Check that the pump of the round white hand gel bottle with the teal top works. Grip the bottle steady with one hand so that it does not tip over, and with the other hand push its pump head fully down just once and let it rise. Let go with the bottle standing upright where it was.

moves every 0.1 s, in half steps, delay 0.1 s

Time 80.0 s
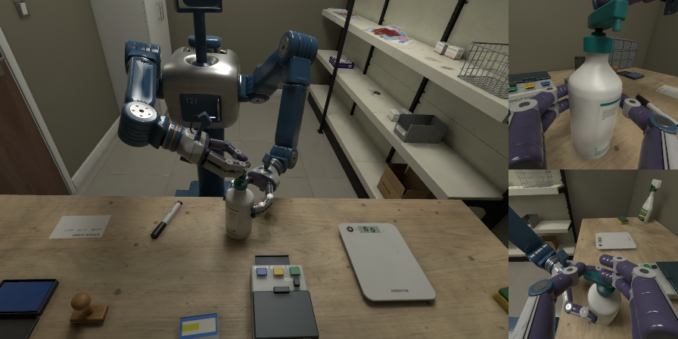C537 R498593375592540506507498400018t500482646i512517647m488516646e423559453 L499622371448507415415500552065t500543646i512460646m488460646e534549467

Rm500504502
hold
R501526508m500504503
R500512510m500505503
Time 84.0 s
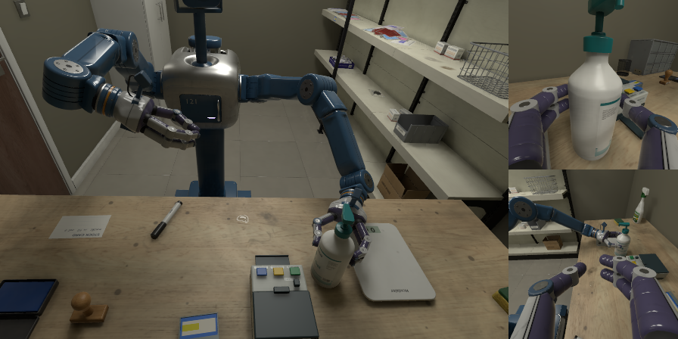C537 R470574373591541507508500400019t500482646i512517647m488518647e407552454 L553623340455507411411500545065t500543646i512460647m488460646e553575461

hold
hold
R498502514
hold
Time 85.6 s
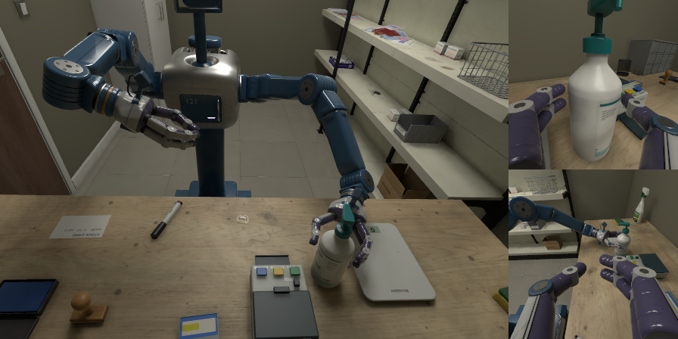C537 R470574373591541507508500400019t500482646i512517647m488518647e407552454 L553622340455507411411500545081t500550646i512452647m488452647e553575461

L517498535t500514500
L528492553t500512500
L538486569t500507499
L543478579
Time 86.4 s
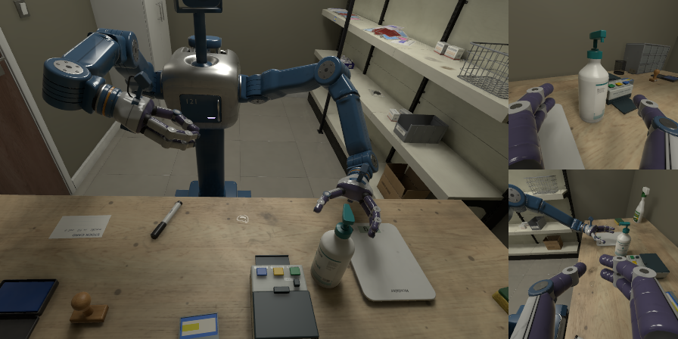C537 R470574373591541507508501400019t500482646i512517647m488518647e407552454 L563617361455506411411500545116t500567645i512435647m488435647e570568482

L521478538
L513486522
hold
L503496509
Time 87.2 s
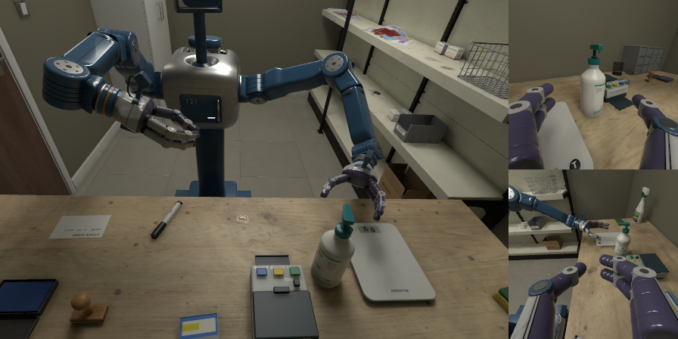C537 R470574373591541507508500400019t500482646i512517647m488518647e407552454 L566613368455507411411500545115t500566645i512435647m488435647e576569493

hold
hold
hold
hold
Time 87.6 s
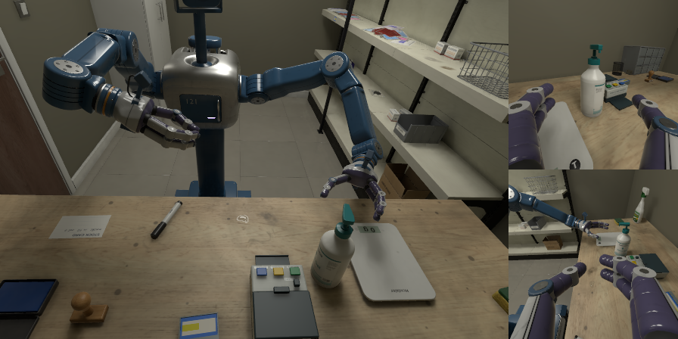C537 R470574373591541507508500400019t500482646i512517647m488518647e407552454 L566613368455507411411500545115t500566645i512435647m488435647e576569493

hold
hold
hold
hold
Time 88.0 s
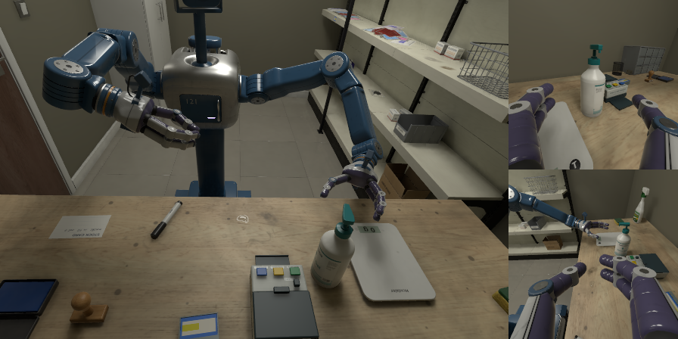C537 R470574373591541507508500400019t500482646i512517647m488518647e407552454 L566613368455507411411500545115t500566645i512435647m488435647e576569493

hold
hold
hold
hold
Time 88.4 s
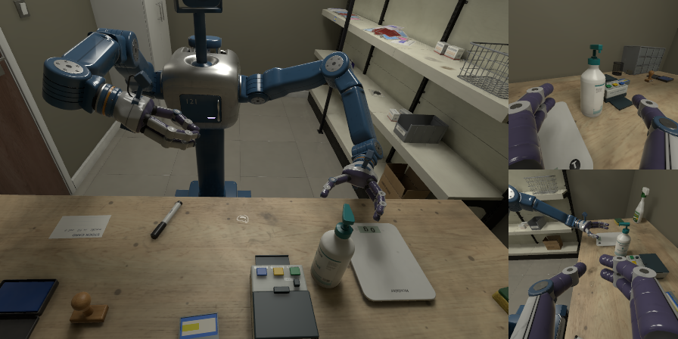C537 R470574373591541507508500400019t500482646i512517647m488518647e407552454 L566613368455507411411500545115t500566645i512435647m488435647e576569493

done
